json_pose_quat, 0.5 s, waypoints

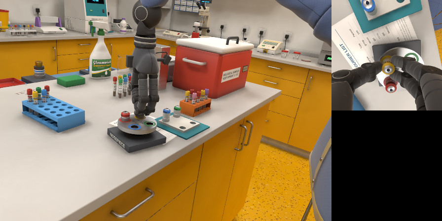R 651 -27 86, 0 0 -100, -77 63 0, 12, tips 0 -18 176, 15 16 177, -15 16 177. Base. Camera 298 658 380, 34 -87 -36, -91 -40 10
{"arm": {"position": [0.651, -0.027, 0.086], "rotation": [0.001, 0.429, -0.903, 0.002], "gripper": 0.012, "thumb": [0.000, -0.018, 0.176], "index": [0.015, 0.016, 0.177], "middle": [-0.015, 0.016, 0.177]}, "base": [0.000, 0.000, 0.000]}

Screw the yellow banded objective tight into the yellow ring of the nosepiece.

{"arm": {"position": [0.646, -0.026, 0.087], "rotation": [0.007, -0.041, -0.999, 0.001], "gripper": 0.000, "thumb": [0.000, -0.003, 0.170], "index": [0.015, 0.007, 0.173], "middle": [-0.015, 0.008, 0.173]}}
